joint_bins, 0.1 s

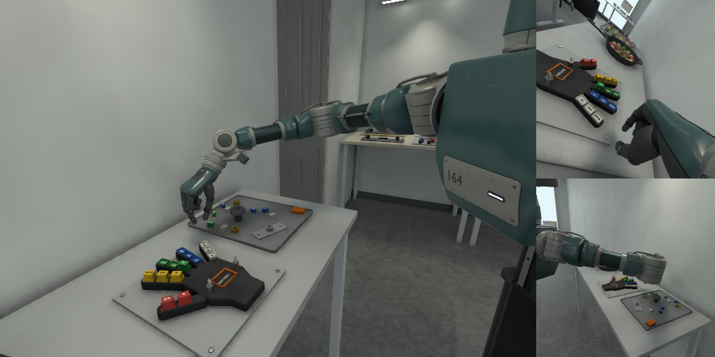R joints 69 65 -78 82 109 -48 -43, 592 -297 82, 5 6 -100, 67 74 8, 9, tips 15 30 124, 15 64 126, 7 42 73, -10 41 65, -22 39 59. Torso joints 722. Base. Camera 385 355 407, 2 -95 -31, -100 -1 -3

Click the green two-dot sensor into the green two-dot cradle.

127 136 127 129 116 137 152 24 128 128 128 128 128 128 128 128 128 128 127 129 128 128 128 128 128 128 128
